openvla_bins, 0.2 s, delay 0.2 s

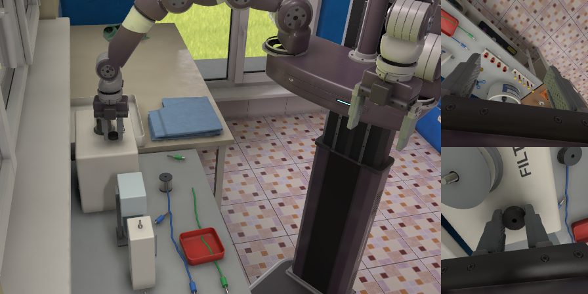R -320 -36 1426, -6 83 56, 99 0 12, 31. L 306 -30 931, -6 83 55, 73 41 -54, 94. Base. Camera 1019, 6 -83 -55

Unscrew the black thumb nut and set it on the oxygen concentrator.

128 128 127 128 129 128 130 128 128 128 128 128 128 255 128 128 128
